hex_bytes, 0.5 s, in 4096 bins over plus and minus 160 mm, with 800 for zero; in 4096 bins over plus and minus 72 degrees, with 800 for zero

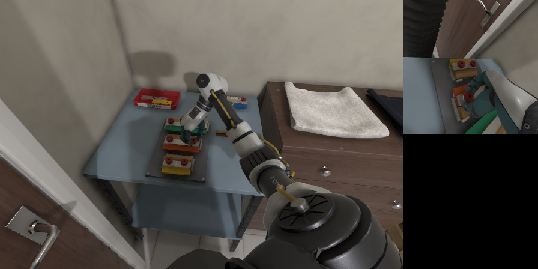R -22 551 508, 0 100 0, -81 0 -59, 23, tips 15 26 125, 24 63 125, 7 64 125, -10 40 66, -21 39 60. Base. Head -39 44. Camera 611, 1 72 70, 100 -2 0

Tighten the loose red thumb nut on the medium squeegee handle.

7FB7F880F800800800F8181C9297AF7EC78D7D67F378E7D38027F87C780B8007CC800800800800800
